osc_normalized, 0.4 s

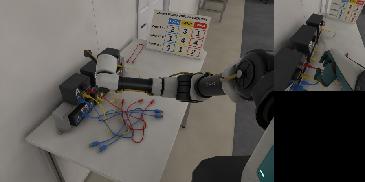R 444 -616 149, 49 -3 -87, -46 -86 -23, 8, tips 18 31 106, 18 64 108, 7 43 74, -10 40 66, -21 40 59. Base. Camera 294 130 722, -2 -79 -62, -100 3 1

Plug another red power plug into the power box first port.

[-0.241, -0.035, -0.074, -0.115, 0.094, -0.224, 0.77, 0.000, -0.012, 0.000, -0.001, 0.013, 0.002, 0.000, 0.000, 0.000, 0.000, 0.000, 0.000, 0.000, 0.000, 0.000, 0.000, 0.000, 0.000]
